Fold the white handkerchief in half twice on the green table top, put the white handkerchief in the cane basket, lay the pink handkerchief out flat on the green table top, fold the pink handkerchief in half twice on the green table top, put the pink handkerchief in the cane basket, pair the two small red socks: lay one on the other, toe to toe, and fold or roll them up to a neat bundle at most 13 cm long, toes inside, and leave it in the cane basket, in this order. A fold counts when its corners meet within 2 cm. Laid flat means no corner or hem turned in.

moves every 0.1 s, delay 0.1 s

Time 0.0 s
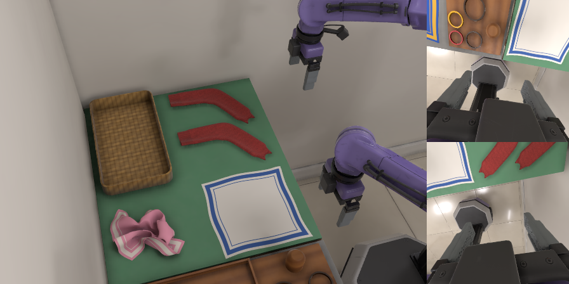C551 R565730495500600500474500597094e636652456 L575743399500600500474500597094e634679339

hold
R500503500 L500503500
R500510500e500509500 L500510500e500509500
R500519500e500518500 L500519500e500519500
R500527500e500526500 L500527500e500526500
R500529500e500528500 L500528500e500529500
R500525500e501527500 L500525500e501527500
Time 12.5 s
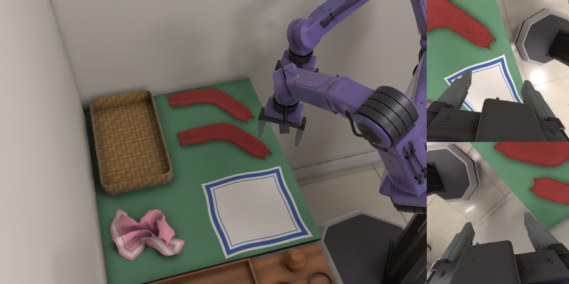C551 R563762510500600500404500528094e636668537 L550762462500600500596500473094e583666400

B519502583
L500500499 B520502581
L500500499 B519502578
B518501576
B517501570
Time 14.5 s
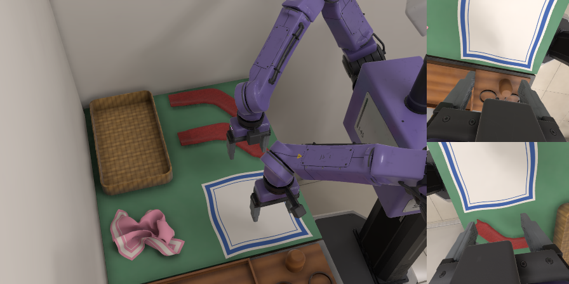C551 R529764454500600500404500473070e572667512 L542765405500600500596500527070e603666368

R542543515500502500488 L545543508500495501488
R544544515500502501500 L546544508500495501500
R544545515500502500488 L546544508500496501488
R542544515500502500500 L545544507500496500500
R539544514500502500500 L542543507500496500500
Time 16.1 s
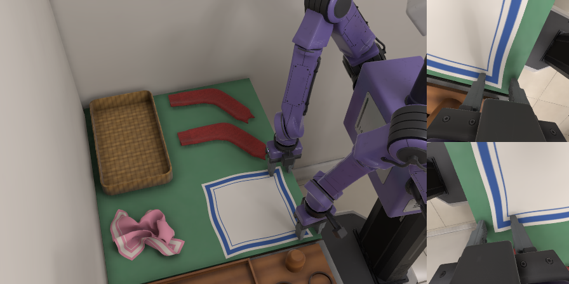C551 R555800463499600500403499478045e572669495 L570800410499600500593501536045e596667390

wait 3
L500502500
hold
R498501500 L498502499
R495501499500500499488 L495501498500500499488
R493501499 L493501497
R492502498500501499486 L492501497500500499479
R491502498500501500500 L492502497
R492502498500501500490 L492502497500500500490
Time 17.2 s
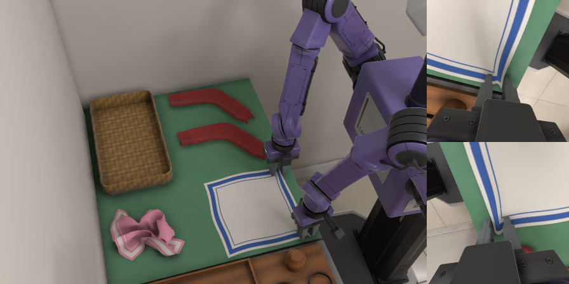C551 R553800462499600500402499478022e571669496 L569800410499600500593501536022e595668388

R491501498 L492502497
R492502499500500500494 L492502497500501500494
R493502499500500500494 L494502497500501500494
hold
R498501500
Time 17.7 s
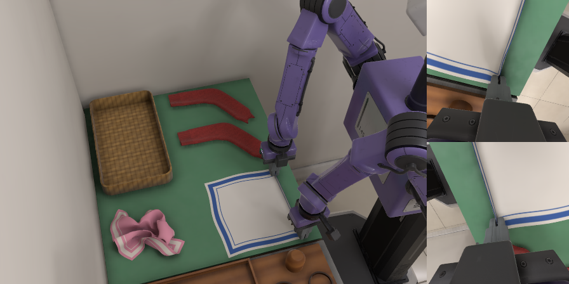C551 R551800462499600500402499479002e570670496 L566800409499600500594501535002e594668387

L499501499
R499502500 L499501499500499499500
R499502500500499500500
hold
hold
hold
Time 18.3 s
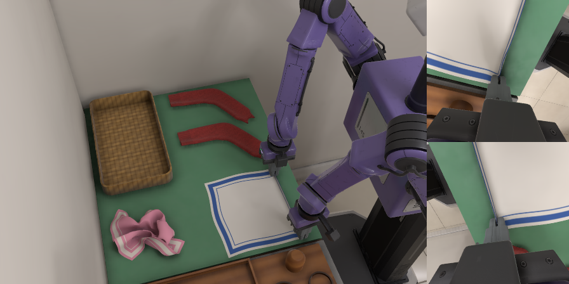C551 R551800461499600499402499478002e570670496 L566800409499600500593501536002e594668386

R486488497501499499500 L487488496499501500500
R474474494501498499500 L474474492499502500500
R463462491500497499500 L464462490499503500500
R460457490500496500500 L461457489500503499500
R459457490501496499500 L460457488500504499500
R459459490501497498500 L460460488500504498500
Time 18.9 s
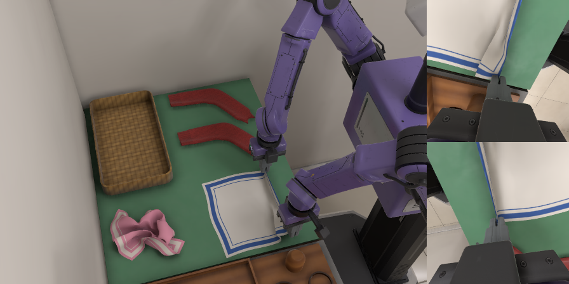C551 R541790459500600500403500475002e569670505 L557790406499600500594501534002e597667377

R459470490502497495500 L460470488501504495500
R459482490503498491500 L460483489502503491500
R460501490505498485500 L460500489504502485500
R460516490506499480500 L461516488505501480500
R460529490507500476500 L461528488507500476500
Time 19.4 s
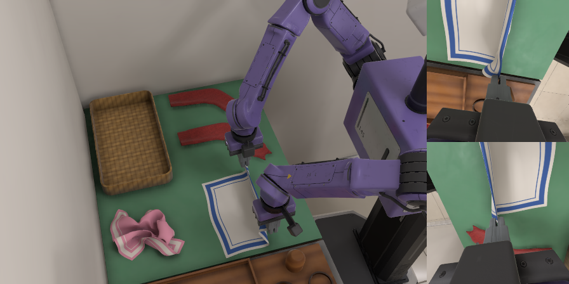C551 R525779455508600503404509472002e562675507 L541779402508600502595492529002e593672368

R463534491507500476500 L464534489507500476500
R474527494505500482500 L475527492506500482500
L487516495
hold
hold
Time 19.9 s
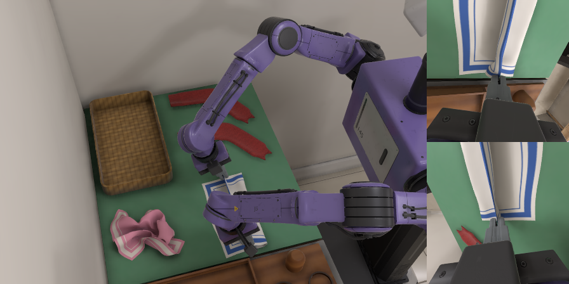C551 R512789452535593510411536473002e547698496 L529789398534593510589464527002e575692367

L501500500499500500500
hold
R498501501501500500500
hold
hold
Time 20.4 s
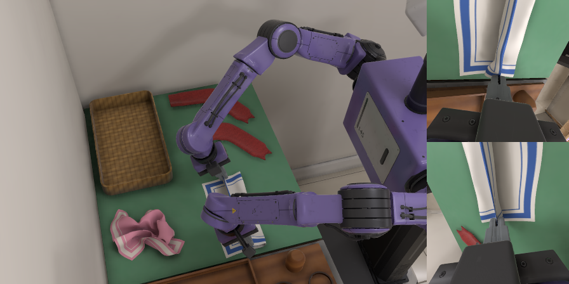C551 R512790451536593511411538473002e546699496 L528790398536593511589462527002e574693367

hold
R493507500 L493507498
R485515498 L485515496
R478521497 L479521495
R476523496500500501508 L477523494499500500509
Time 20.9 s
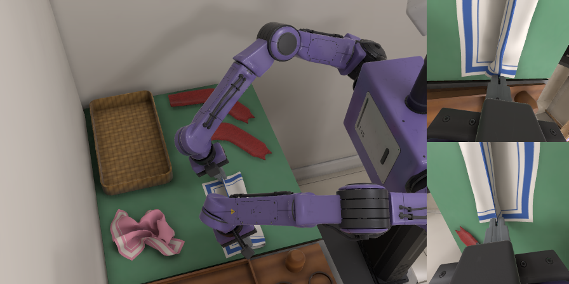C551 R511791451537592511411538473002e546701495 L527791398536593511589462527002e573695367

R481517497 L482517495
R488509498500500501519 L488509496499500501520
R493502498 L493502499500500501500
R495498498 L495497499
R494491498500500501500 L494491499500500501500
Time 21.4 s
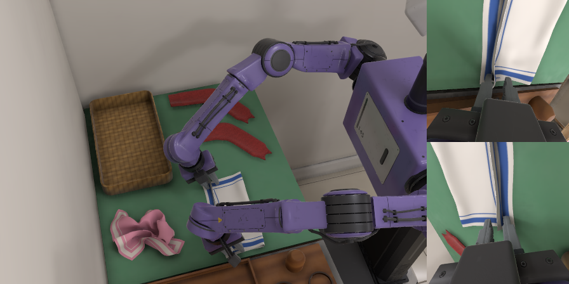C551 R504797450536592511411538473021e543710491 L520797396536593510589462527022e569703370

R493484498500500502500 L493484499499500502500
R495479499497500510500 L495479499497500510500
R499478500495500518500 L499478500495500518500
R504482501492500526500 L505482501493500526500
R508487502492500529487 L509488503492500529486
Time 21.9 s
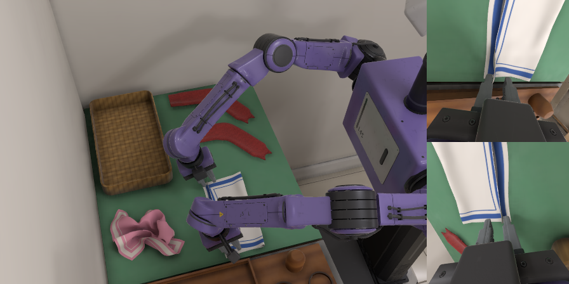C551 R501792449529595509409530473021e545704492 L517792395529595508591470528022e571697369

R510497503492499524500 L510498503493500524500
R510507503494499517487 L510507503495501517480
R508517502496500510500 L507517502497500510500e505491507
R505524502 L504524501498500506500e497502506
R503527501 L502526500
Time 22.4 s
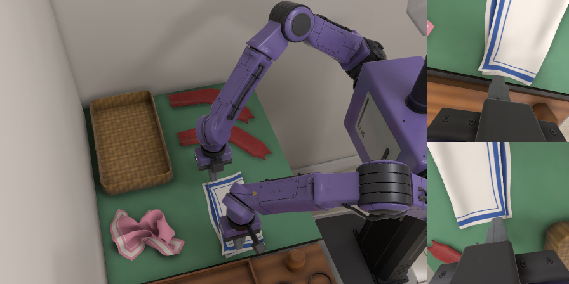C551 R505791450499600500404499471000e553687499 L521791396499600499596501529000e581682372

R500525500500500501514 L500525500499500501514
R496518499 L496517499
R492509498500500501521 L493510498500500500525
R491503497 L491503497
R491502497500500500514 L490502497500500500514
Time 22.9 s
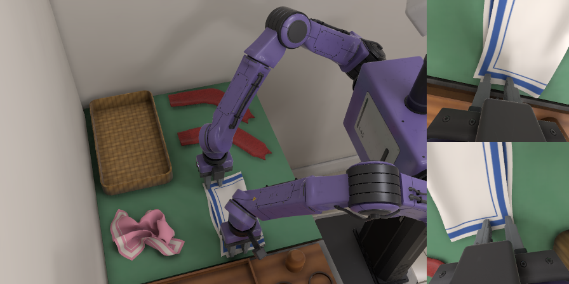C551 R505799450497600499404497471027e551690496 L521799396497600498596504529027e577686373

R489502496 L489502497
R490500496 L489500497500500500497
R494490496 L493490500
R500478496 L498478503
R505468496e510482508 L502467506
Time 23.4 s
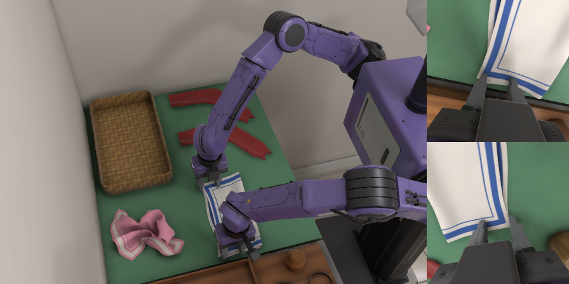C551 R501799449497600500404497471042e550692496 L517799395497600498596503529040e576688372

R509464497 L505464508
R507473497 L505473506
L502486504500500500503
R500495499 L500495501
hold
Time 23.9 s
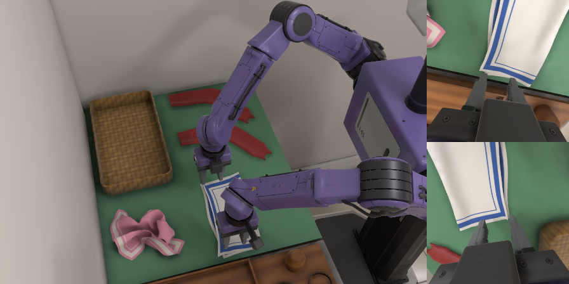C551 R503788448497600499404497471042e553686498 L518788398496600498596504529042e581682372

R500499500
hold
hold
hold
hold
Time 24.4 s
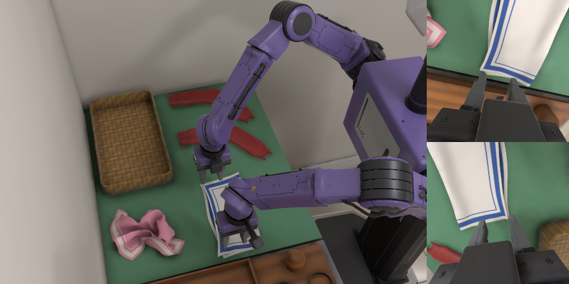C551 R503787448497600499404497471042e553686498 L518787398496600498596504529043e581681372

R506501496497513502500 L496499504500511499500
R513502492493526504503 L492498508500523499500
R519503489490537505500 L488498511500532499500
R521503488489541505500 L487498511500535499503
R522503487489542505500 L486498512499536499500
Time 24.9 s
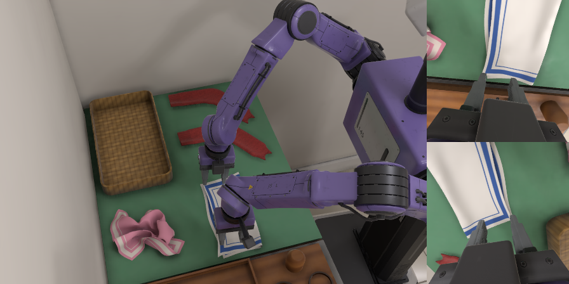C551 R506788446493600495401493492045e557683496 L516787399497600499599503511043e580684371

R521503487489543505500 L486498512499537499500
R521503488489543505500 L486498512499537499500
R520503489489541505500 L487498511500535499500
R515502492492529503500e520491483 L490498508500525500500
R508501496496517502500e503497500
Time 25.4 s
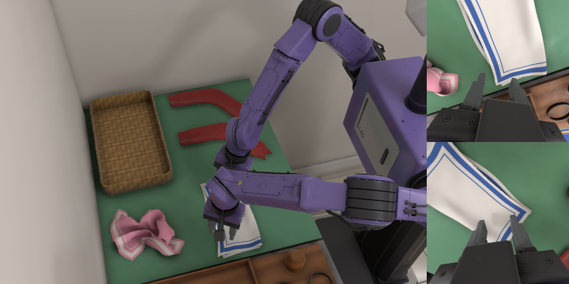C551 R514789440481597487414489550045e568675486 L510786404499600499592501462046e575690369

Re489501516
Re483504523 L499500502
R500500500e481506527
Re480508529
R501500499499503501500e483508524 L499499501500503500500
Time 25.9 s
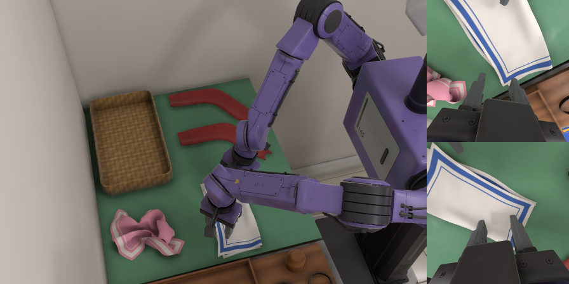C551 R516790439477596487423490563045e566675489 L509786405498600499587501451046e574692369

R507501495496514502500 L495499504500512499500
R512502492493524503500 L492499507500521499500
R511501493494522503500e516492480 L493499506500519499500
R508501496e502499498
R503500499e486506518
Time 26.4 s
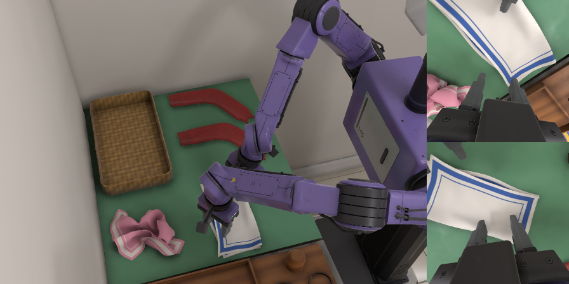C551 R519790438472595487436492576045e567674489 L507786407499600500578500437046e573694369

Re479511527
R502500499498506501503e486508518 L497500503500506500500
R509501494495519502500 L494499505500516500500
R512501492494525503500e519492474 L492498506500521500500
R511501493495520503500e511495482 L494498505500517500500
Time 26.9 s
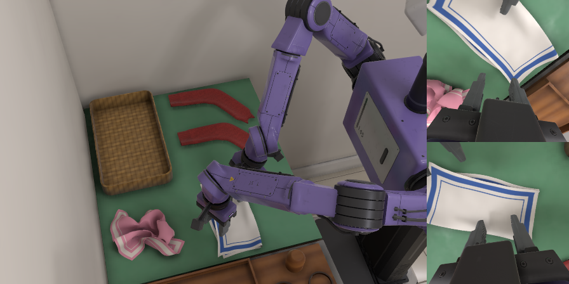C551 R521790437470594487444494583048e563676495 L506786408499600500572500430046e572695369

Re494503504
Re481511520 L498500503500504500503
R502504499497508501500e486509511 L497501508499509499500
R506508496496515502500 L494501515499519499500
R508515495496516502500e504504477 L493501525499528498500
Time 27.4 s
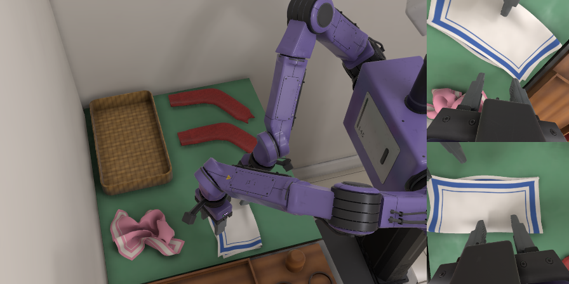C551 R523791435465593489461497592048e562677494 L504785410500600499559500419049e571698370

R507522495497512501500e502507475 L493503536499533497500
R503517503e499506488 L495508549499528497500
R498504511e500499503 L496514561
R494494527499501500500e501492521 L497518566
R490492544e501488534 L498519566
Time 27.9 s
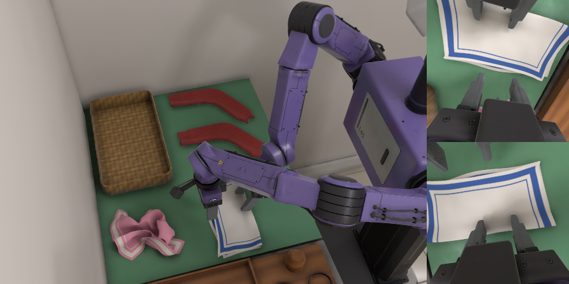C551 R525797435462592491475499597048e563679487 L502788424503600498527497404049e566705381

R488497553498500500500e500490539 L497520560
R487503554e498493537 L496523552500500501500
R490508541 L497524537
R495512525 L498522521
R499511510 L499516508
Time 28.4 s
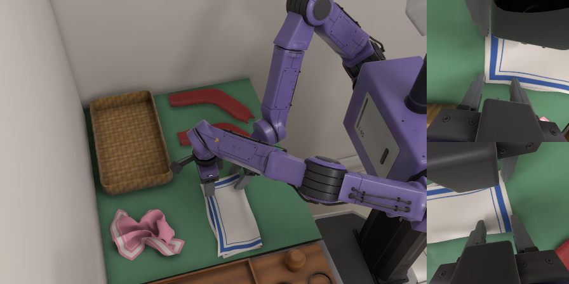C551 R521796453462592489475502597048e563675500 L500796447503600497524496403049e564718400

hold
R500503500
hold
hold
hold
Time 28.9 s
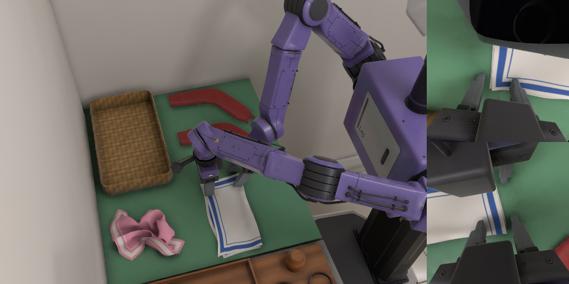C551 R520798456462592489475502597048e562676501 L500800449502600497524497403049e564721403

R500502500499500500500
R500502500498500499500 L500502500
hold
hold
hold
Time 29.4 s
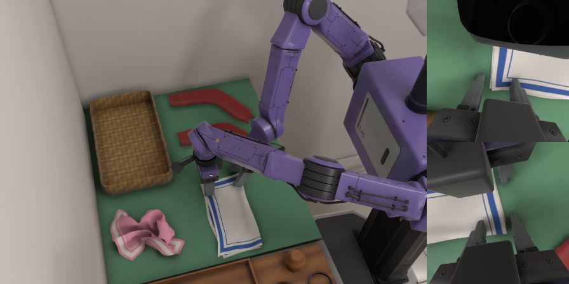C551 R520798456462592487475503597048e561676502 L500800449502600497524497403049e564721403

hold
R499502500500500500500
R499502501501500500500 L500503500
hold
hold
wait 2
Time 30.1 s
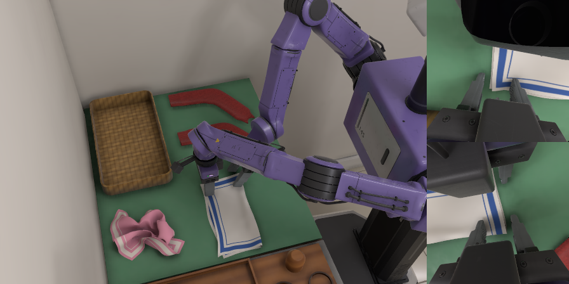C551 R520798456462592488475503597048e561676501 L500800449502600497524497403049e564721403

R499502500499500500500
hold
hold
R499502500499500499500
hold
hold
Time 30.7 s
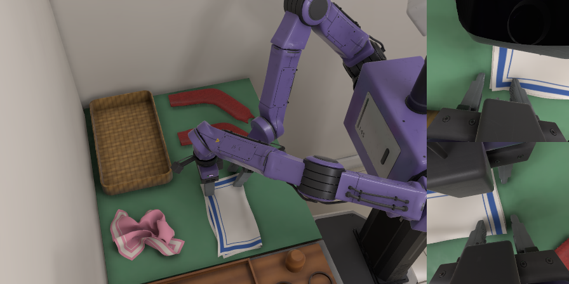C551 R520798456462592487475503597048e561676502 L500800449502600497524497403049e564721403

hold
hold
R500502498499501500500 L500503498
R501502496498501500491 L501503496499500499490
R501502494498500499500 L501503494
R502502490497500499488 L502503492498500499490
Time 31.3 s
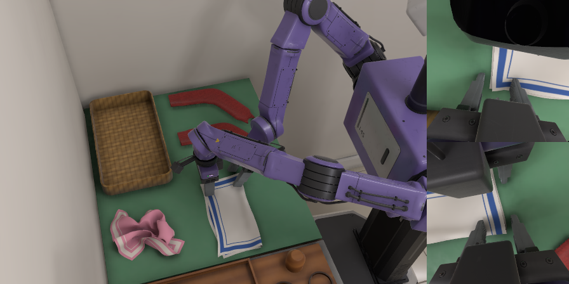C551 R520798456462592487476504597041e561676502 L500800449502600497524497403039e563720402

R502502489496500498500 L502503490498500499500
R501502488495500498490 L502503490497500499490
R501502489494500498500 L502503490497500499500
R500502491494500499490 L502503491497500499490
R500502491 L501503492
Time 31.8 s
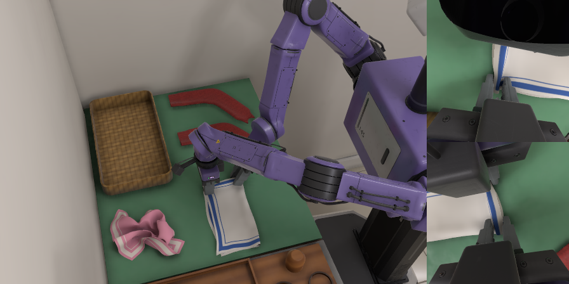C551 R521798453464592484476508597020e561677502 L501800446503600494524494403020e563719401

R500502492497499499495 L501503493498499499495
R500502493498500499495 L500503494499500499495
hold
R498502498
R498502498
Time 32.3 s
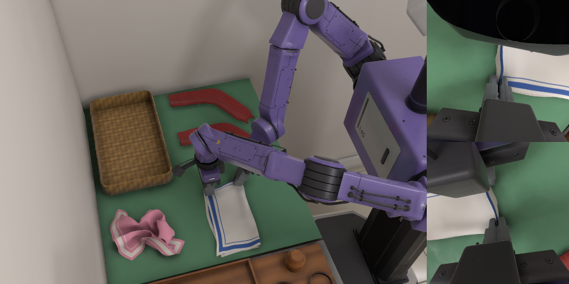C551 R522798451465591480476511596004e560678503 L502800444503600492524492403007e563719401

hold
L500503498500499500500
hold
hold
hold
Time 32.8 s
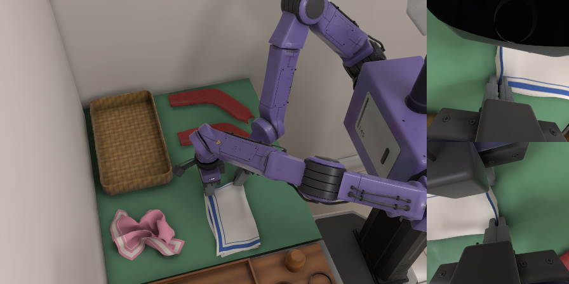C551 R522798451465591480476512596004e560678503 L502800444503600492524491403007e563718400

L499503499
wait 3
Re492508512
Re484517529
Re477527543
Re474536550
R498502499e476542551
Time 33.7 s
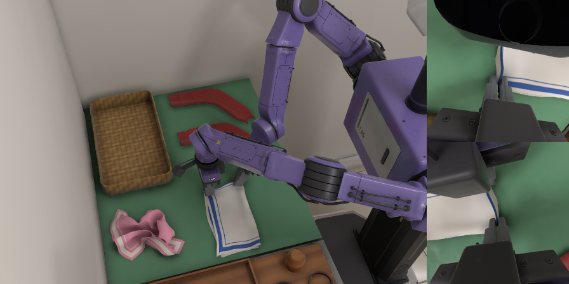C551 R522798451465591480476512596004e557681510 L502800444503600492525491403007e563718401

Re479546550
Re482550546
Re486551542
Re489552538
R497498505e496540534 L499497504
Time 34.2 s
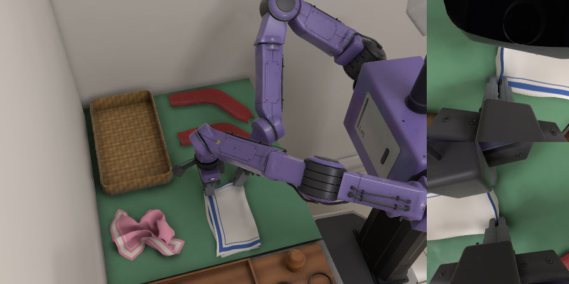C551 R522798450465591480476512596004e549698528 L502800444503600492525491403007e563718400

R495491512e504523531 L497489511
R496483510501499500500 L497480509501500498500
R500475501502499500500 L500472501502500497500
R505470485504499500500 L504468485504500496500
R508467470506500499500 L508466470505500495500e500473461
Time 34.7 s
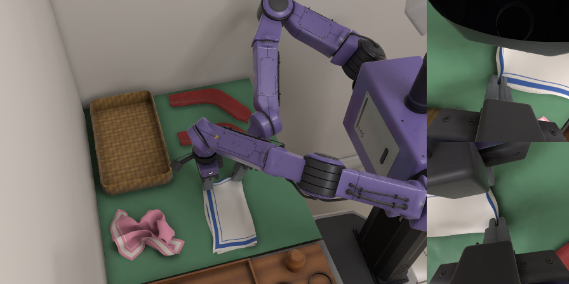C551 R521794453465592480476512596004e549706538 L501795446505600492524492403005e564718403

R509466461507500499500 L510465461506499495490
R511466457508500499500e497474450 L511465457507499494500
R512472458510500499500e498478445 L511470458509500495500
R512481459512500500500e500482438 L511479458511500496500
R511495460517500502500e502487427 L511494460516500499500
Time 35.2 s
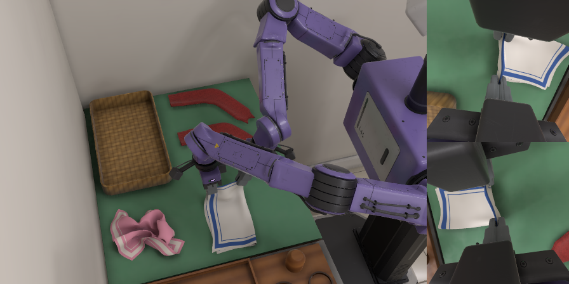C551 R524781440466593489476502597004e548696522 L504782433511599501525498403004e565707385

R511509461521500504500e505494417 L510508460521500501500
R511522462525500506500e510504408 L510521461525500504500
R510530464527500507500e513518406 L510529463527500506500
R509526472522500506500e512523427 L508526472522500506500
R506517483e508518456 L505516483514500504500
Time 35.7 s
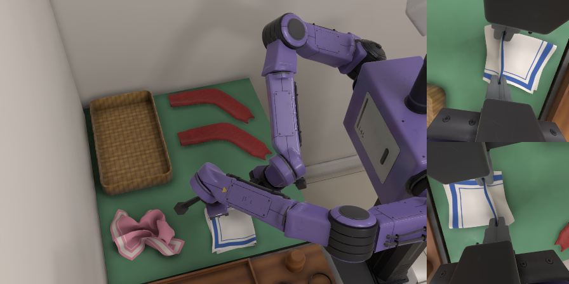C551 R528783426462592512476478595004e550695490 L508783419510597524524521405004e571708358

hold
hold
hold
hold
hold
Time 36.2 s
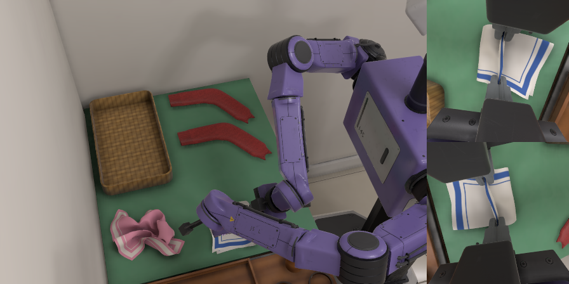C551 R530789420458587526477462590004e552699479 L509788413506592539523537410004e574713350

hold
L499500500
hold
hold
R500505492 L499505491
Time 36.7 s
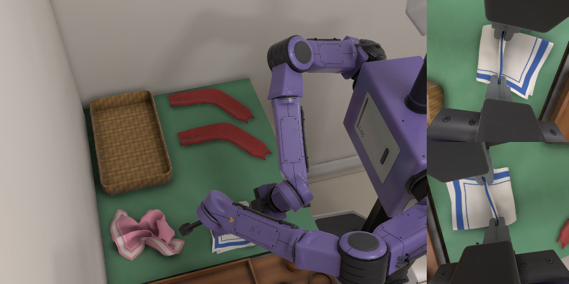C551 R530789420458587526477463590004e552699479 L509789413506592539523537410004e574713350

R500510484 L498511484
R500514477 L498515478
R499515473 L498517475
R499515472e505523477 L498516475
R500515474500500500508e503527480 L498516476500500500510
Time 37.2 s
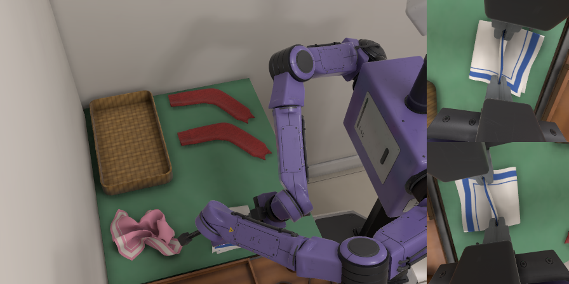C551 R529792414458587526478462590004e553703473 L509793407506592539523537410004e575715348

R500511480e500525487 L499511482500500500509
R501506486500500500512e498520494 L500506488500500500512
R501501491e499511497 L501501492
R501496494 L501496494
R502489494498499499500 L502487494498500499500
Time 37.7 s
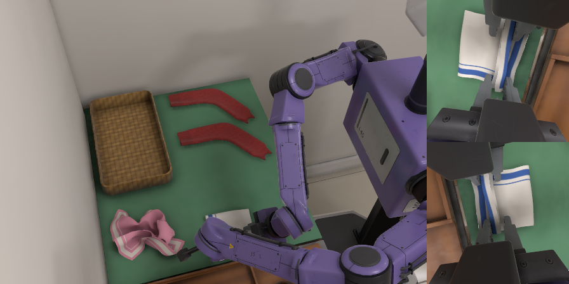C551 R529796407459587527478462590024e554712468 L508797400506592539523537410024e576717345

R501481495494500499500 L502479495495500498500
R499477502485500496500 L500474502485500496500
R497478511475500494485e475480559 L497476512476500494485
R493487525473500492500e470487574 L494487525472500493500
R492499533475500492488e472498578 L491500534475500494491
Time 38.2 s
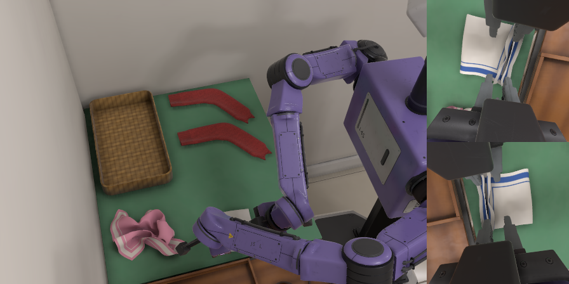C551 R529790406461591515476474594012e551707475 L509790399509596528524525406009e575711349

R492512533482500494500e479507565 L491513534481500495500
R495522527488500495500 L493523527487500497500
R497526516493500497500 L496527516
R499526506 L499527506
R501519497 L501520497
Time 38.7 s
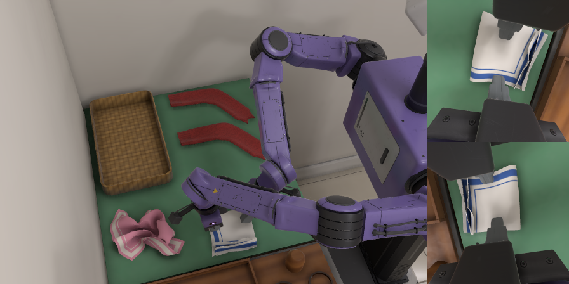C551 R526794417469595492475500597000e542709499 L506794411516599503525499403000e566711370

R503511491500500500519 L503511491499500500519
R504504487 L503504487
R504501486500500500529e501505487 L504500486500500500536
R504501486e501506488 L504500485
R504501485500500500520 L504501485500500500519
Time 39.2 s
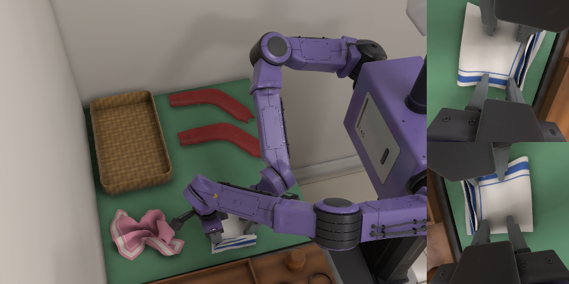C551 R527798414469595491475501597039e542711496 L506799408516599501525497403039e566713369

R504500484 L504500485
R504500485500500500519 L504500485500500500520
hold
R501499494 L501499494500501500500
R500489499 L500489499
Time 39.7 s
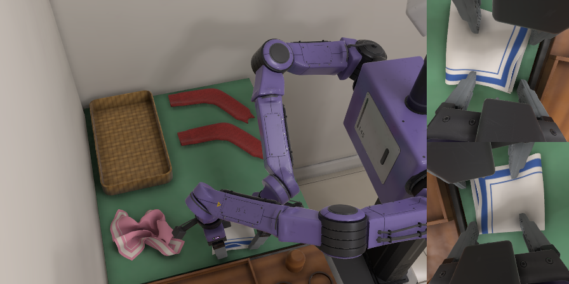C551 R529798409469595491475501597078e543712490 L508799402516599502525498403079e567711365

R499478502e501489507 L499477502
R499468503e501485511 L499466504
R500466504e502484511 L500464504e505485499
R500474503 L500473503
hold
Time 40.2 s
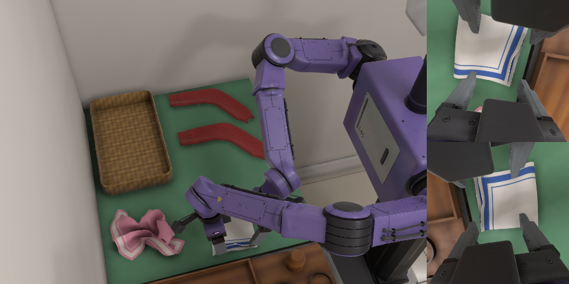C551 R529790409469595491475502597078e543708493 L508790403515599502524498403078e569707364

R499494500500501500500
hold
hold
hold
hold
hold
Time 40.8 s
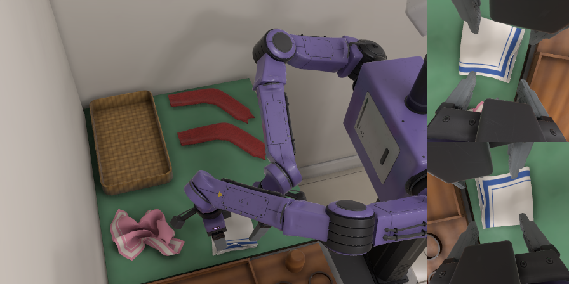C551 R528786409469595491476502597078e544706493 L508786403516599502524498403078e569706364

L500500501
hold
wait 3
R506500499500500500493 L500505502500500500470
R512500498500500500486 L500510504500500500460
R516500497 L500515505500500500460
